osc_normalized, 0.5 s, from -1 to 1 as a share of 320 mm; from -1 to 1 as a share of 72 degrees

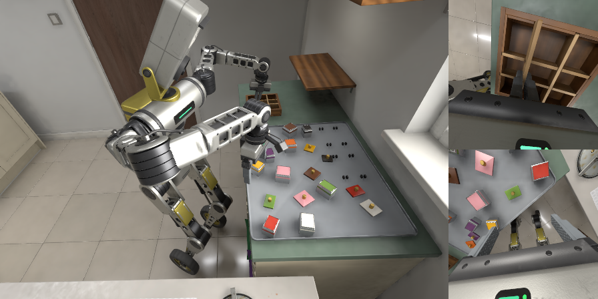R 401 -44 208, 0 0 -100, 0 -100 0, 110. L 150 563 62, -14 -5 -99, 88 46 -15, 5. Base. Camera 599 -512 753, -41 62 -67, 87 49 -8

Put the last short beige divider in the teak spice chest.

[0.000, 0.000, 0.000, 0.000, 0.000, 0.000, -1.00, -0.011, -0.002, -0.014, 0.039, -0.099, -0.005, 1.00, 0.000, 0.000, 0.000]
